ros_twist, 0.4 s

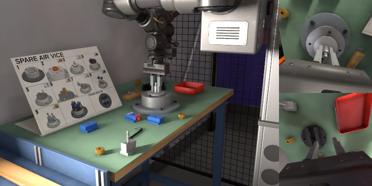R 468 -313 110, 0 0 -100, -99 15 0, 47. L 386 -31 83, 0 0 -100, 99 -10 0, 19. Base. Camera -156 1120 427, 46 -84 -27, -88 -47 -2

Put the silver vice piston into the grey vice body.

right_twist: {linear: {x: 0.000, y: 0.000, z: 0.000}, angular: {x: 0.00, y: 0.00, z: 0.00}}
right_gripper: {position: 0.047}
left_twist: {linear: {x: 0.000, y: 0.000, z: -0.022}, angular: {x: 0.00, y: 0.00, z: 0.00}}
left_gripper: {position: 0.000}
cmd_vel: {linear: {x: 0.000, y: 0.000}, angular: {z: 0.000}}
